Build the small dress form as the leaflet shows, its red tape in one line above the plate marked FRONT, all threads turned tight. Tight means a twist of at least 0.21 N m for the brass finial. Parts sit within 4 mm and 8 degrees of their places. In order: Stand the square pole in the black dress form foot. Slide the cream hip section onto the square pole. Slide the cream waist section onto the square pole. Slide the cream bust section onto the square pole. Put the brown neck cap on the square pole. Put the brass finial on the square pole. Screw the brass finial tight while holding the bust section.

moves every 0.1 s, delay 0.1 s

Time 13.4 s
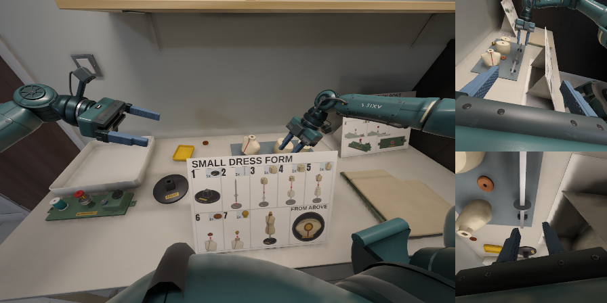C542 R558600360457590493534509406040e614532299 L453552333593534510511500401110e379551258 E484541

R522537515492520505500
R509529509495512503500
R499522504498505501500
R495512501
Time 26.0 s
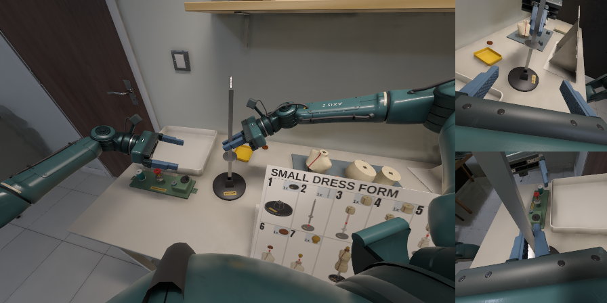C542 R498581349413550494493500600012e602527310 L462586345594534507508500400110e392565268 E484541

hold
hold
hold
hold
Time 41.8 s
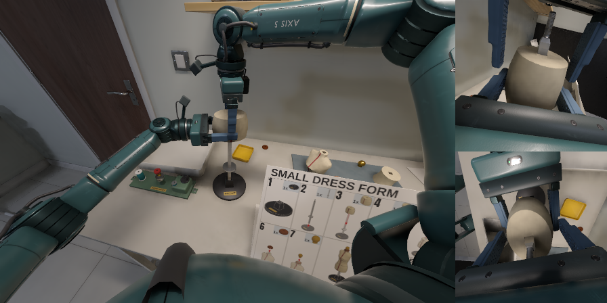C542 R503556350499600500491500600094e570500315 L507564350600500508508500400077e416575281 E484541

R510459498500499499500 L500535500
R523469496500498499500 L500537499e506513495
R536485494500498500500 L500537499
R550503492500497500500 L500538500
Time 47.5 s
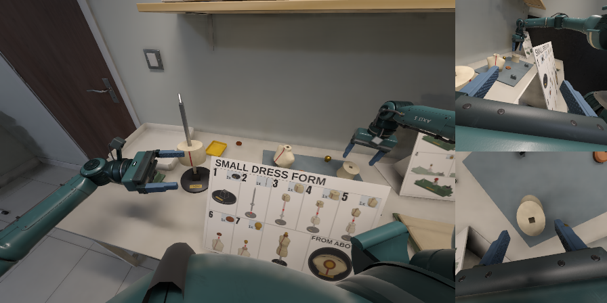C542 R635610362500600500414500552080e621537290 L468578322600500508508500400110e388583248 E484541

R499530499500499500500
R500530500
R500525500
R500517500500500500460
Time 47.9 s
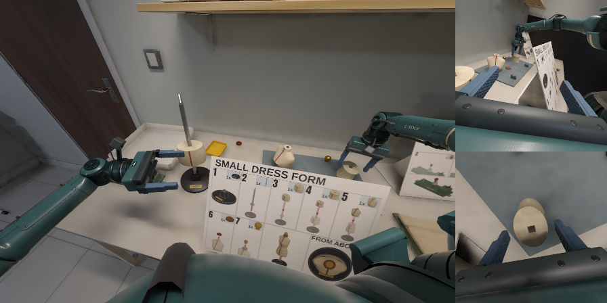C542 R635621361500600500414500551080e619540293 L468578323600500508508500400110e388583248 E484541

R500509500500500500460
R500504500500500500460
R500501500501500500460
R499500500501500500460
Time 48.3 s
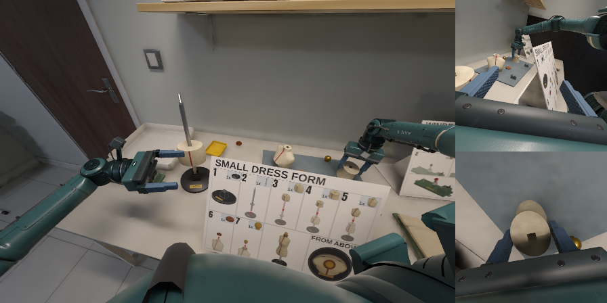C542 R635626361500600499414500551061e618542295 L468578322600500508508500400110e388583248 E484541

R500500500500500500490
R500500500500500500490
R500500500500500500490
hold
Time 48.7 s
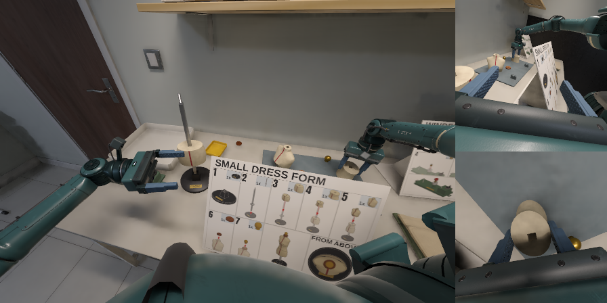C542 R635626361500600500414500551060e618541295 L468578322600500508508500400110e388583248 E484541

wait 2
R499488501
R495476502500501500500
R479469505500503500500
R462470509500505500500
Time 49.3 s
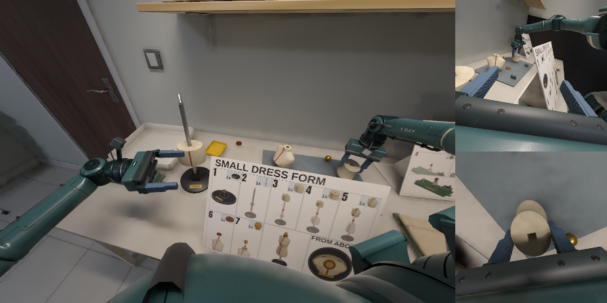C542 R634623362500600500414500551060e619540293 L468578322600500508508500400110e388583247 E484541

R449470512500507500500
R445471510499508500500
R443470505500508500500
R444470498500508501500
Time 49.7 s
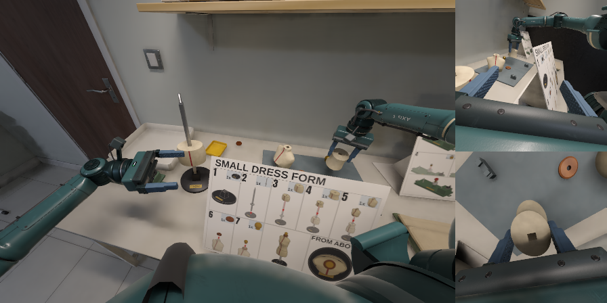C542 R615609366501600500419500559060e619536293 L468578322600500508508500400110e388583248 E484541

R446468490500509501500
R447467484499509501500
R447466480499509500500
R447466478499510500500
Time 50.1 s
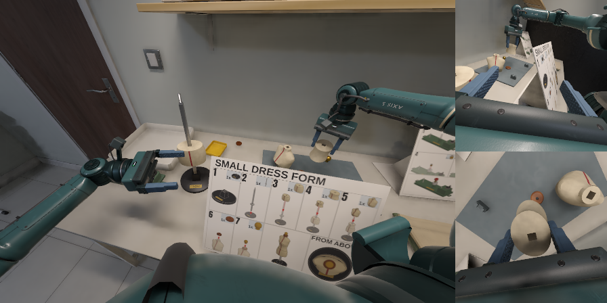C542 R592595363500600500427500568060e619533293 L468578322600500508508500400110e388583248 E484541

R447467478500510501500
R446468479500510501500e490484510
R444471482499510501500e484480516
R441473484499510501500e478479521
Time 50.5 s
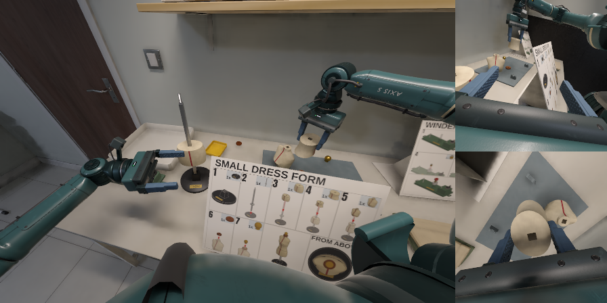C542 R570581354501600501437500578060e616529295 L468578323600500508508500400110e388583248 E484541

R439476487499510501500e472479524
R439476489499510500500e467477525
R440475491500510500500e463476524
R441473491500511501500e461476521
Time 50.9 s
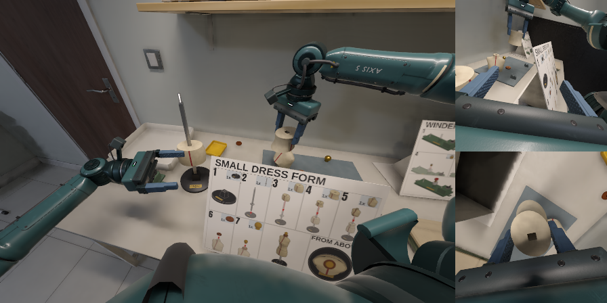C542 R548572349500600500448500585060e605519305 L468578322600500508508500400110e388583248 E484541

R443470491500511501500
R445466491500511501500
R448462490500510500500
R451458489500510500500
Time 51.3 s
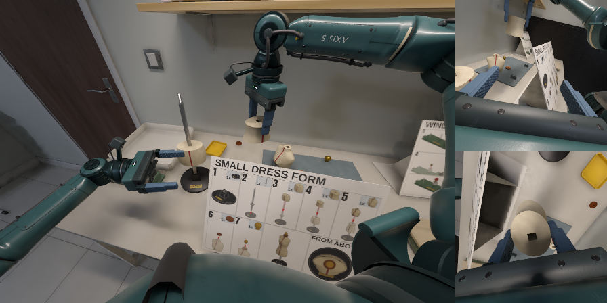C542 R524560345500600500462500592060e588509313 L468578322600500508508500400110e388583248 E484541

R452456490500511500500
R453456490500511501500
R455458490500510501500e454473492
R459461491500509500500e455471485
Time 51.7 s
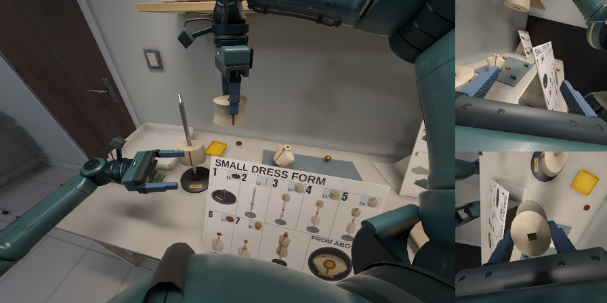C542 R503542341501600500477501597060e569498314 L468578323600500508508500400110e388583248 E484541

R468470493501507500500e463477485
R478480495501505500500e475485488
R490490498e488492493
R497496500
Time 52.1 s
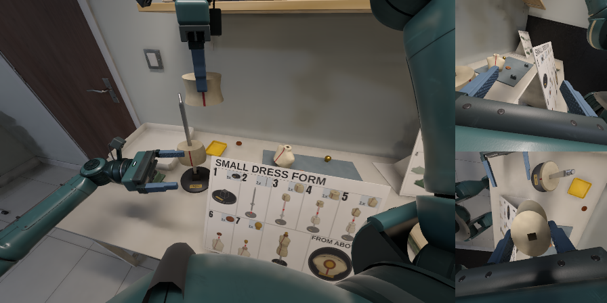C542 R487527337500600500489500599060e553489308 L468578323600500508508500400110e388583248 E484541

hold
hold
hold
hold
B501502500
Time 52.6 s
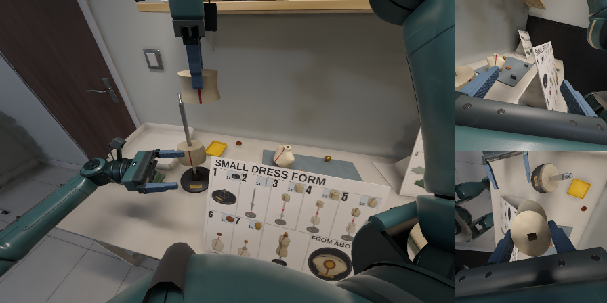C542 R486526337500600500489500599060e552488307 L468578322600500508508500400110e388583248 E484541

B504507499
B508514499
B512520498
B515526498
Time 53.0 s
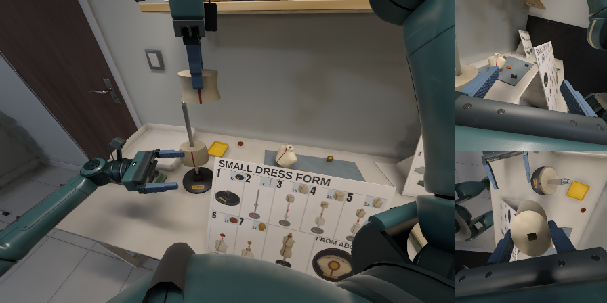C542 R486526337500600500489500599060e552488308 L467578323600500508508500400110e387583248 E484541

B517531497
B518534497
B519535497
B520534497
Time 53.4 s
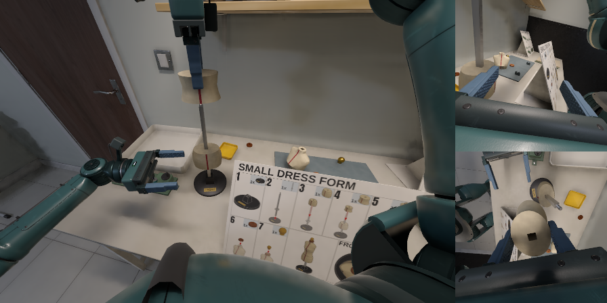C542 R486526337500600500489500599060e554488307 L468578323600500508508500400110e390583247 E484541

B519532497
B516528497
B513524498
B510518499
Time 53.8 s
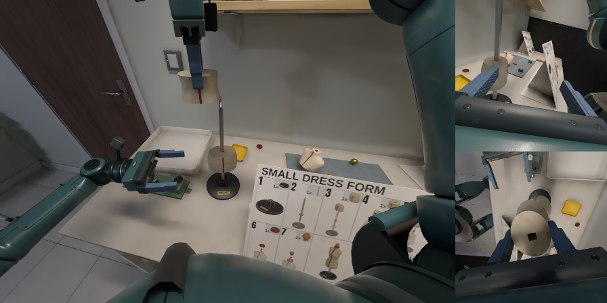C542 R486526337500600500489500599060e554488307 L468578322600500508508500400110e389583247 E484541

B506511499
hold
hold
hold
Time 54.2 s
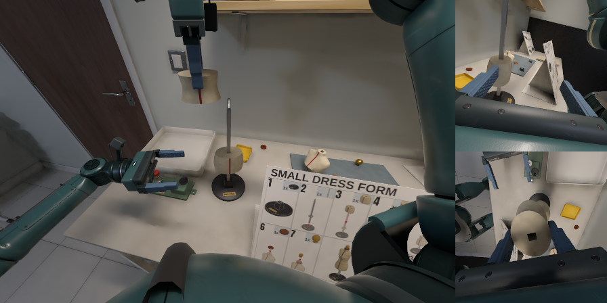C542 R486526337500600500489500599060e552488307 L468578322600500508508500400110e388583248 E484541

hold
hold
L504494507
L510488516
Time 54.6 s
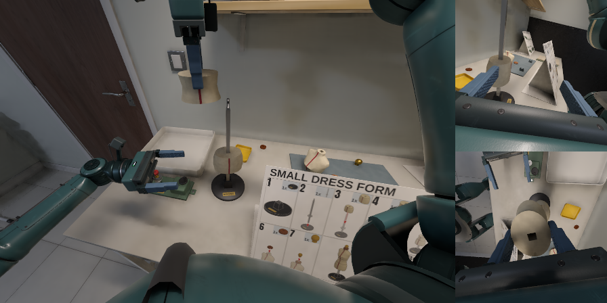C542 R486526337500600500489500599060e552488307 L468578323600500508508500400110e388583248 E484541

L516481527
L519475534500499500500
L522471539
L524471539
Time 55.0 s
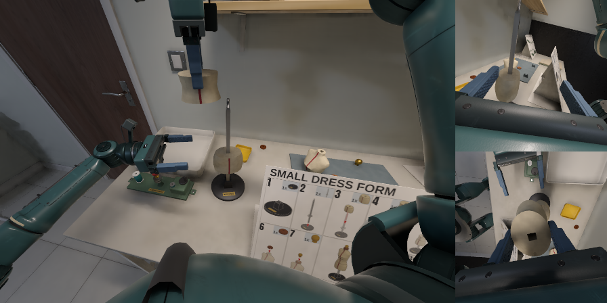C542 R486526337500600500489500599060e552488307 L474569334600500508508500400110e393581258 E484541

L526476532
L528484523
L531492513
L535497507e516497513
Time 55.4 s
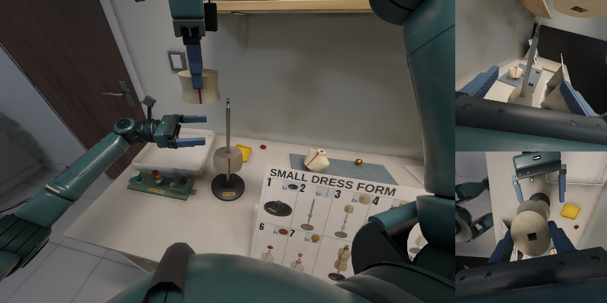C542 R486526337500600500489500599060e552488307 L484561346600500508508500400110e403575273 E484541

L537500504e516498511
L536500503500499500500
L530500502
L523500502
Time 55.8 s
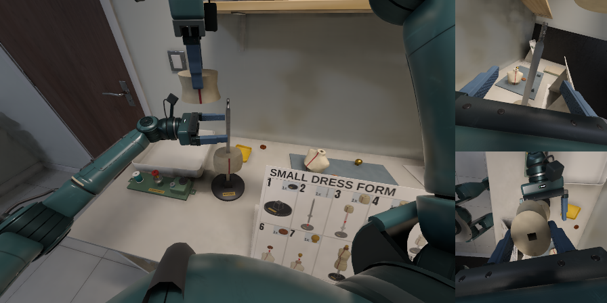C542 R486526337500600500489500599060e552488307 L501560348600500509509500400110e410574278 E484541

L513500501
hold
hold
hold
R510501507 L498501500501500500500
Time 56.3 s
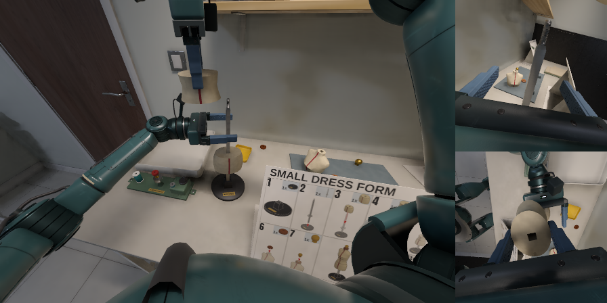C542 R486526337500600500489500599060e552488308 L505560349600500509509499400110e414575280 E484541

R520503514 L498501500501500500470
R528505520
R529505521
R525504518
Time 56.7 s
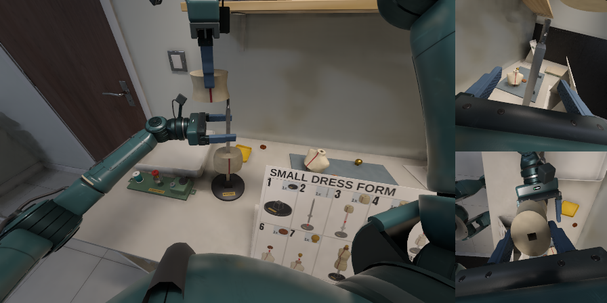C542 R493527342500600500489500599060e557490309 L505561349600500509509500400095e414575280 E484541

R518503513
R510504507
R505506504
R502508502
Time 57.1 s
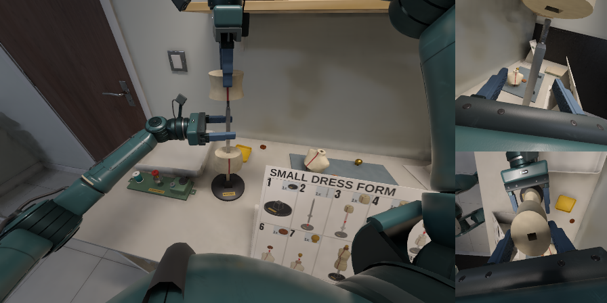C542 R501529348500600500489500599060e562492310 L505561349600500509509500400080e414575280 E484541

R501509500
R500511499
R500513500
R500515500
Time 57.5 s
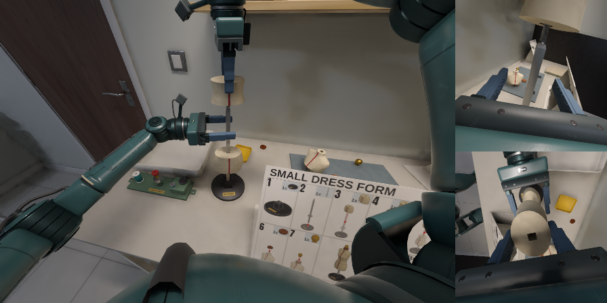C542 R501533348500600500489500599060e564493311 L505561349600500509509500400080e414575280 E484541

R500516500
R500519500
R500523500
R500530500
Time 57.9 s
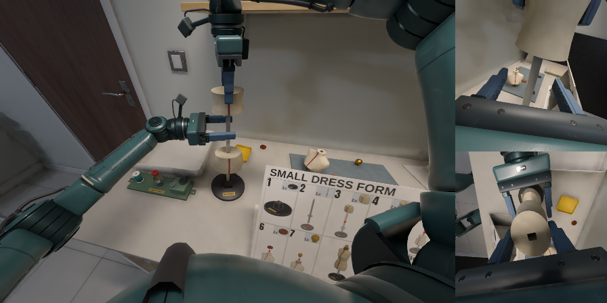C542 R501540348500600500489500599060e566495312 L505561349600500509509500400080e414575280 E484541

R500535500
R501534500 L499500500
R501527500 L499500500500500500460
R500515500 L499500500500500500460
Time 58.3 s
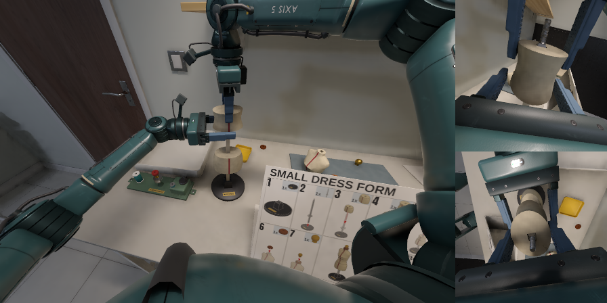C542 R501553348500600500489500599060e568500315 L505561349600500509509500400080e414575280 E484541

L501500500500500500460
L501500500500500500460
L501500500500500500460
L500500500500500500490
